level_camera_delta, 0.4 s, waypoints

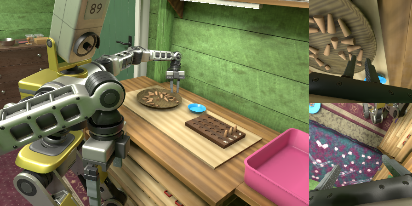R -79 382 399, 0 100 0, 23 0 97, 110. L 159 569 1369, 4 93 -36, 99 0 10, 25. Base. Camera 636, 3 43 90, 100 -6 0

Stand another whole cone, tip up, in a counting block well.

L500505499500500500500
